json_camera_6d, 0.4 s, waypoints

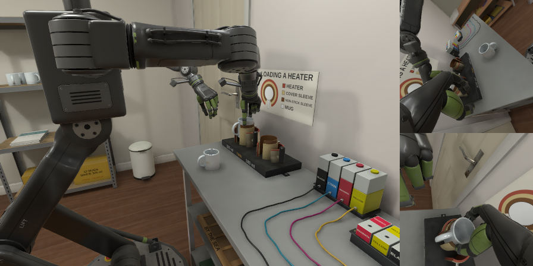R 200 -56 945, 2 94 34, 36 -32 88, 60, tips 15 9 124, 24 84 126, 6 83 125, -10 43 56, -22 42 51. L 41 -85 990, 25 87 43, -52 -25 81, 29, tips 15 -25 124, 24 -69 125, 6 -69 125, -10 -40 66, -22 -39 60. Base. Camera 394, -5 -94 -32
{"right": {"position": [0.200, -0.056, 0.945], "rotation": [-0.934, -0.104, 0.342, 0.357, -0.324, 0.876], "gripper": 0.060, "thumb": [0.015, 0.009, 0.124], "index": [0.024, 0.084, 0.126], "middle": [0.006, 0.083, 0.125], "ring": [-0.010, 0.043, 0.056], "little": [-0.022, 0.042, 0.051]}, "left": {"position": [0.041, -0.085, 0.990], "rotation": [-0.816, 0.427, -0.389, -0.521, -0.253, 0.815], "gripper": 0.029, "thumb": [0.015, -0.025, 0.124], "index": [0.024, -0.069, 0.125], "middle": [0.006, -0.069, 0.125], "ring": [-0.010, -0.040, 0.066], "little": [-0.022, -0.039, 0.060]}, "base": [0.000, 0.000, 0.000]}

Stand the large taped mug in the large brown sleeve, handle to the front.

{"right": {"position": [0.200, -0.058, 0.944], "rotation": [-0.934, -0.105, 0.342, 0.357, -0.325, 0.876], "gripper": 0.045, "thumb": [0.016, 0.029, 0.122], "index": [0.022, 0.073, 0.125], "middle": [0.006, 0.074, 0.123], "ring": [-0.011, 0.043, 0.055], "little": [-0.021, 0.041, 0.051]}, "left": {"position": [0.094, -0.060, 0.934], "rotation": [-0.717, 0.695, -0.057, -0.352, -0.290, 0.890], "gripper": 0.030, "thumb": [0.015, -0.024, 0.124], "index": [0.024, -0.069, 0.126], "middle": [0.006, -0.070, 0.125], "ring": [-0.011, -0.040, 0.066], "little": [-0.021, -0.040, 0.059]}, "base": [0.000, 0.000, 0.000]}
